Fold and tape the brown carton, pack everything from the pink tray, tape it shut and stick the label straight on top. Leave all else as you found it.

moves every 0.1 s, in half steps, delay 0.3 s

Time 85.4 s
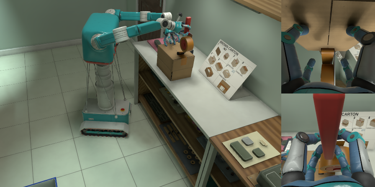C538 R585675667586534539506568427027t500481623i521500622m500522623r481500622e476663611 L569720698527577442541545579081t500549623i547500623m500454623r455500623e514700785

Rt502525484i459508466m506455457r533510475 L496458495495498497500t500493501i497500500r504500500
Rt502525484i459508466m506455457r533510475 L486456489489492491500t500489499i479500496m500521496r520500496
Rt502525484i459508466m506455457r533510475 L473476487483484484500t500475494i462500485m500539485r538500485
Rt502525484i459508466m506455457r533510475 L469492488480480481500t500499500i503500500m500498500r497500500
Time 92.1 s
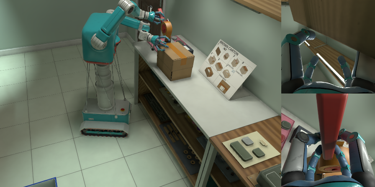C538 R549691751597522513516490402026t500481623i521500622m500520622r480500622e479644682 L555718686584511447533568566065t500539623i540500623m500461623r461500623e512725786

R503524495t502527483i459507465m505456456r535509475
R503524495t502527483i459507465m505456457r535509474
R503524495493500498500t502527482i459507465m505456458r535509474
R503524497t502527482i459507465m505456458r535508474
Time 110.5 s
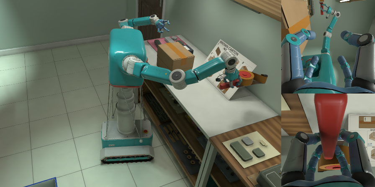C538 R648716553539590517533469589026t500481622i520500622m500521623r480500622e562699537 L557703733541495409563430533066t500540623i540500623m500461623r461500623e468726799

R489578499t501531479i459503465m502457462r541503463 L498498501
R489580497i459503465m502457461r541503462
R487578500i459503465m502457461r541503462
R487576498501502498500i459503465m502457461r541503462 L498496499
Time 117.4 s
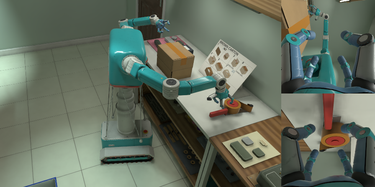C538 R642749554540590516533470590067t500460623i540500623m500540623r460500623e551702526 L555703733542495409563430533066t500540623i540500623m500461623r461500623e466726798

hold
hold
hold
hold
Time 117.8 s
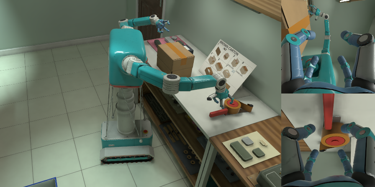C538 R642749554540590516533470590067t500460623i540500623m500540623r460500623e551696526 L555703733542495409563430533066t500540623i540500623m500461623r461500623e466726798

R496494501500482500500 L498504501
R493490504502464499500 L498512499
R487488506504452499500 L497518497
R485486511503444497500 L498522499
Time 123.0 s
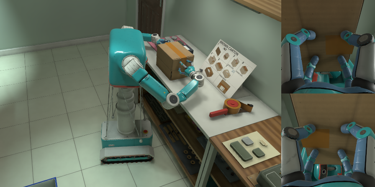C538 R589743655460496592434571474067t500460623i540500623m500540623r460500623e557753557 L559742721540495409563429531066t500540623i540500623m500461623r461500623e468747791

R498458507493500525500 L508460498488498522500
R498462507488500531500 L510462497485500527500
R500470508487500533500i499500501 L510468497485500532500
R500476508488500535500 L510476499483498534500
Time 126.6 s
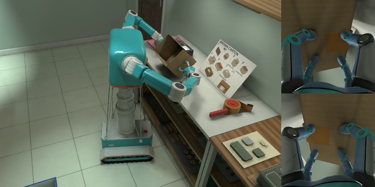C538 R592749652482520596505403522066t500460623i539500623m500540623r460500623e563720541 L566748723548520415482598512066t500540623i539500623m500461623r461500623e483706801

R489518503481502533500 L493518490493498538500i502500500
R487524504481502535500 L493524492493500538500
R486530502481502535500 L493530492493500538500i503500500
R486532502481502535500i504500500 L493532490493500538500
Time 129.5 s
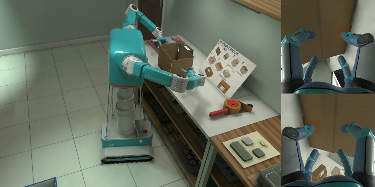C538 R591751639469533589559433545066t500460623i539500623m500539623r460500623e564705540 L558751732531533411426567499066t500540623i540500623m500460623r461500623e483694799

R501466496505484469500t500490500i510500500m500511500r490500500
R501450496508478458500t500492500i509500500m500509500 L498498501
R500442494509476453500
R500440494508474450500
R502440493510472449500
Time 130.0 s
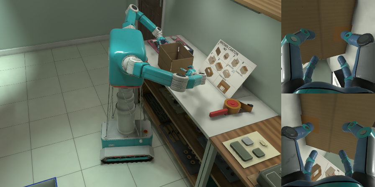C538 R591747638467536588545424548081t500452623i546500623m500547623r453500623e563701540 L558751732531533411426567499066t500540623i540500623m500460623r461500623e483694799

R502440493510472449500
R500442494510474449500
R500440494510474449500
R500440494510472449500
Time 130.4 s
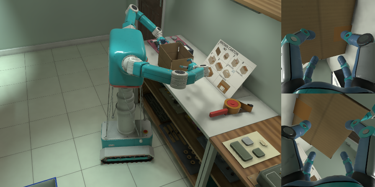C538 R592733636465544583497411546085t500451623i549500623m500549623r451500623e562696539 L558751732531533411426567499066t500540623i540500623m500460623r461500623e483694799

R500440494510472449500
R500440494508474450500
R500438494508474450500
R500442494510474449500
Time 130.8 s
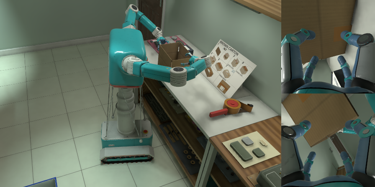C538 R592720635467551579455418534085t500451623i549500623m500549623r451500623e561691539 L558751732531533411426567499066t500540623i540500623m500460623r461500623e483694799

R500454494507480460500
R499468496505486474500
R498482499
R498494501501498498500
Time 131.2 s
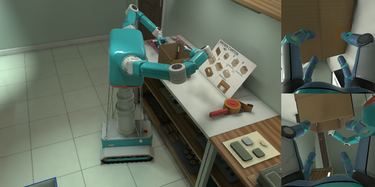C538 R593709634472557577424438519085t500451623i549500623m500549623r451500623e559686539 L558751732531533411426567499066t500540623i540500623m500460623r461500623e483694799

hold
hold
hold
hold
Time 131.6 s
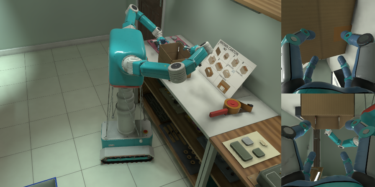C538 R593707633473558577420442515085t500451623i549500623m500549623r451500623e559686539 L558751732531533411426567499066t500540623i540500623m500460623r461500623e483694799

L502496501500498500500
L511494503500492500500
L525490505499486498500
L538486509498480499500
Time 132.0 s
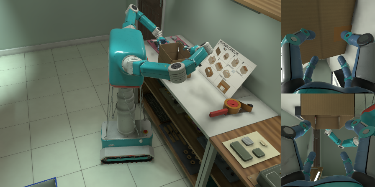C538 R593707633473558577420442515085t500451623i549500623m500549623r451500623e559686539 L558751732531533411426567499066t500540623i540500623m500460623r461500623e483694799

L552484513498472499500
L562482519498464501500
L567480528499458502500e508492498
Re498494501 L569480535498454507500
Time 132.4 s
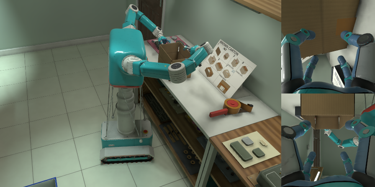C538 R593707634473558577420442515085t500451623i549500623m500549623r451500623e559686539 L567749735545531416427567486066t500540623i540500623m500460623r461500623e484694799

R499496498 L570482544498450509500
L566488553498446513500
L557494558498444520500
L547498559499444523500
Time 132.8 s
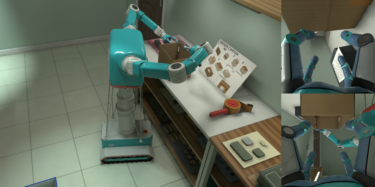C538 R593707633473558577420442515085t500451623i549500623m500549623r451500623e559685539 L581746741566533432432564465066t500540623i540500623m500460623r461500623e486693799

L532506559498446528500e510494499
L517512557498448534500
L499520552498450540500
L482522543499454544500
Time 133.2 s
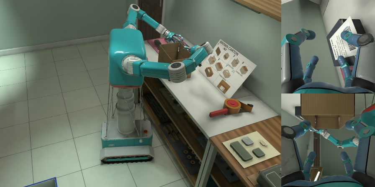C538 R593707633473558577420442515085t500451623i549500623m500549623r451500623e559685539 L594746756582546466444552435066t500540623i540500623m500460623r461500623e488693799

L464524534498460549500
L452524521499466551500
L441522512497470551500
L436514503496476549500e511490497
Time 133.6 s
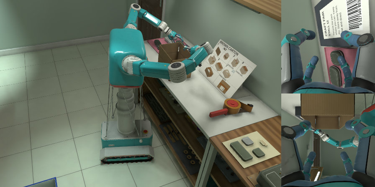C538 R593707633473558577420442515085t500451623i549500623m500549623r451500623e559685539 L592751765572569490454536419066t500540623i540500623m500460623r461500623e490691798

L432506496498482549500e510490497
L432498489499488546500e510492497
L436494488498490542500e510492497
L442490488497492539500e508492498
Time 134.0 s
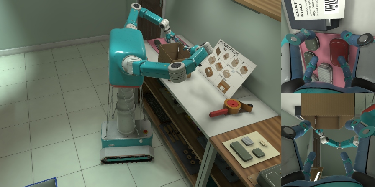C538 R593707633473558577420442515085t500451623i549500623m500549623r451500623e559685539 L576756767538592501462516409066t500540623i540500623m500460623r461500623e492689798

L448488488497496532500
L457488490497498526500
L468488491498500520500
L479492494500500513500
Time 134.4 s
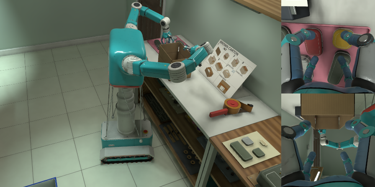C538 R593707633473558577420442515085t500451623i549500623m500549623r451500623e559685539 L563755765510599501464504407066t500540623i540500623m500460623r461500623e494688797

L489496497
hold
hold
hold
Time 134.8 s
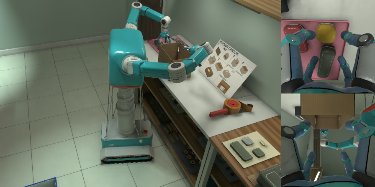C538 R593707633473558577420442515085t500451623i549500623m500549623r451500623e559685539 L558754764500600500464500407066t500540623i540500623m500460623r461500623e494688797

hold
L502510501500504500500t500504500i504500500m500496500r496500500
L503524503500508500500t500508500i507500500m500493500r492500500
L505538503500510500500t500507500i507500500m500493500
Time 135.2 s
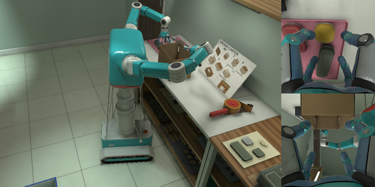C538 R593707633473558577420442515085t500451623i549500623m500549623r451500623e559685539 L558754764500600500464500407066t500540623i540500623m500460623r461500623e494688797

L504544501500512500500
L502546499
L500544500500504500500
L500536500
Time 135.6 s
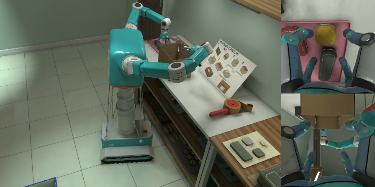C538 R593707633473558577420442515085t500451623i549500623m500549623r451500623e559685539 L559762764500600500457500410080t500547623i546500623m500454623r454500623e497690797

L499524502
L495510506
L493500512
L491498517
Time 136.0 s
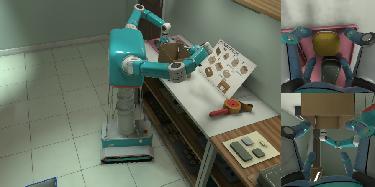C538 R593707633473558577420442515085t500451623i549500623m500549623r451500623e559685539 L559770764500600500456500410081t500547623i547500623m500453623r453500623e499693798

L492500515
L494506508
L497510503
L500506500
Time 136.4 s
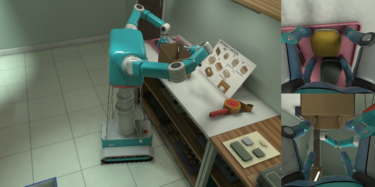C538 R593707633473558577420442515085t500451623i549500623m500549623r451500623e559685539 L558771767500600500456500410081t500547623i547500623m500453623r453500623e496693798

L500502500
hold
hold
Lt500496500i495500500m500504500r504500500
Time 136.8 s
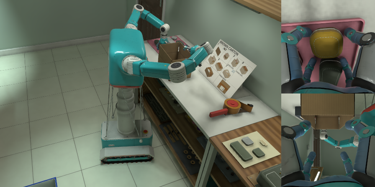C538 R593707633473558577420442515085t500451623i549500623m500549623r451500623e559685539 L558773768500600500456500410081t500547623i547500623m500453623r453500623e497693798

Lt500488500i488500500m500512500r512500500
Lt500488500i488500500m500512500
Lt500488500i488500500m500512500r512500500
Lt500502500i502500500m500511500r512500500
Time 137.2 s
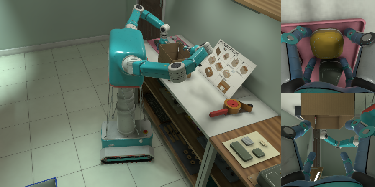C538 R593707633473558577420442515085t500451623i549500623m500549623r451500623e559685539 L558773768500600500456500410077t500545623i545500623m500455623r454500623e497693798

Lt500494498i492500498m500509498r509500498
Lt500487496i482500495m500516495r515500495
Lt500480494i474500492m500520492r518500493
L498494501
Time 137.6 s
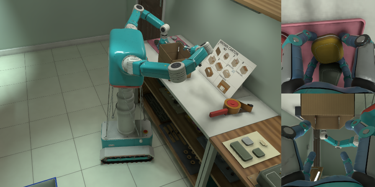C538 R593707633473558577420442515085t500451623i549500623m500549623r451500623e559685539 L558773768500600500456500410058t500537624i538500623m500466624r467500624e497693798

L498482501
L499468498t500483495m501520493
L499450498m501520493r518501494
L500438500
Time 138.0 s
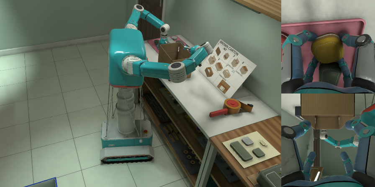C538 R593707633473558577420442515085t500451623i549500623m500549623r451500623e559685539 L558772768500600500456500410054t500535623i536500623m500468623r468500623e496693798

L498456501i477501493m501520493r518501494
Li477501493m502520493r518501494
Li476501492m502520492r518501493
Li476502492m502520492r518502493
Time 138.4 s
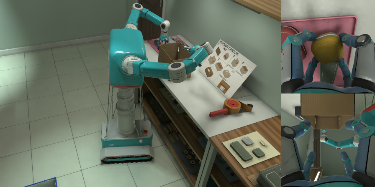C538 R593707633473558577420442515085t500451623i549500623m500549623r451500623e559685539 L558762768500600500456500410054t500535623i536500623m500468623r468500623e494690798

L499492498i476502492m502520493r518502494
L499464490i476502492m502519493r517502494
L500430479i476502492m502519493r517502494
L501402470i476502492m503519493r517502494
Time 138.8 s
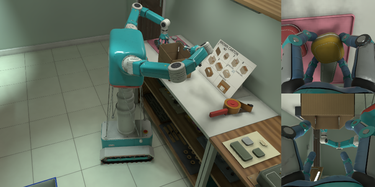C538 R593707633473558577420442515085t500451623i549500623m500549623r451500623e559685539 L558761768500600500456500410054t500535623i536500623m500468622r469500622e494690798

L501388462i476502492m503519493r517502494e508470491
L503388447i476502492m503519493r517502494e524476491
L506396429i476503492m503519493r517503494e544480487
L511416413498500501500i476503492m503519493r517503494
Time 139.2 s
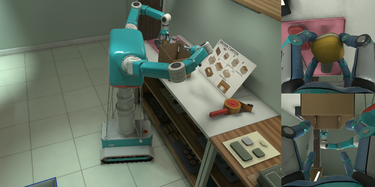C538 R593707633473558577420442515085t500451623i549500623m500549623r451500623e559685539 L558739760500600500456501410054t500535623i536500623m500468622r469500622e494685796

L515432397i476503492m504519493r517503494
L518460386i476503492m504519493r517503494
L520484379i476503492m504519493r517503494
L523496376t500483494i476503492m504519493r517503494
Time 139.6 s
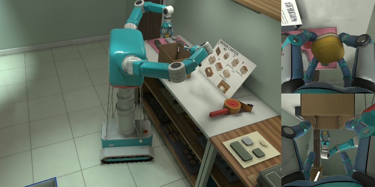C538 R593707633473558577420442515085t500451623i549500623m500549623r451500623e559685539 L561722740500600500455500410054t500535623i536500623m500468622r469500622e507681792

L523498376500498500500i476503492m504519493r517503494
L523498376i476503491m504519493r517503494e593486420
L520504381i476503491m504519493r517503494e580488417
L508534408t500484495i476503492m504519494r516503495
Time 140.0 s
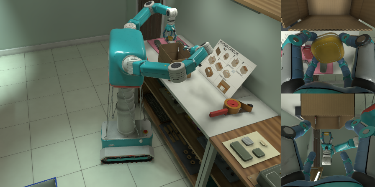C538 R593707633473558577420442515085t500451623i549500623m500549623r451500623e559685539 L566722713500600501456501410054t500535623i536500623m500468622r469500622e530679779

L497570440i476503492m504519494r516503495
L486598481i476503492m504519494r516503495
L477614507t500483495i476503492m504519494r516504495
L475618514i476503492m505519494r516504495
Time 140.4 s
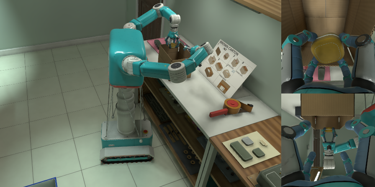C538 R593707633473558577420442515085t500451623i549500623m500549623r451500623e559685539 L568730696500600501456501410054t500535623i535500623m500468622r468500623e544681765

L476616511i475504492m505519494r516504495
L481592508i475504491m505519493r516504494
L487564506i475504491m505518493r516504494
L492546502i475504492m505518494r516504495e501522504
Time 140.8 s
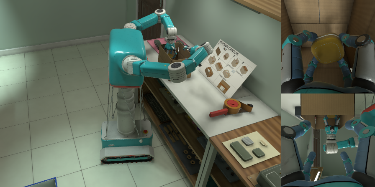C538 R593707633473558577420442515085t500451623i549500623m500549623r451500623e559685539 L563758698500600500456500410054t500535623i535500623m500468623r468500623e546694768

L498540501i475504492m505518494r516504495
L500532500i475504492m505518494r516504495
L498526501i475504491m505518494r516504495
L498512501i475504491m505518494r515504495
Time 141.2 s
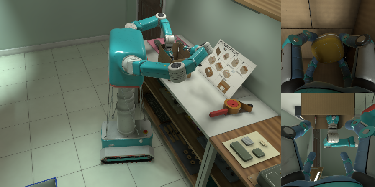C538 R593707633473558577420442515085t500451623i549500623m500549623r451500623e559684539 L562768699500600500456500410054t500535623i535500623m500468622r468500622e547700768

Li475504491m505518494r515504495
Li475504491m505518494r515504495
Li475504491m505518494r515504495
Li475504491m505518494r515504495
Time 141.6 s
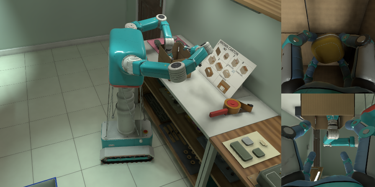C538 R593707633473558577420442515085t500451623i549500623m500549623r451500623e559685539 L562772699500600500456500410054t500535623i535500623m500468622r468500622e547703768

Li475504491m505518494r515505495
Li475504491m506517494r515505495
Li475504491m506517494r515505495
L501496502i475504491m506517494r515505495
Li475505491m506517494r515505495
Li475505491m506517494r514505495
L498498499i475505491m506517494r514505495
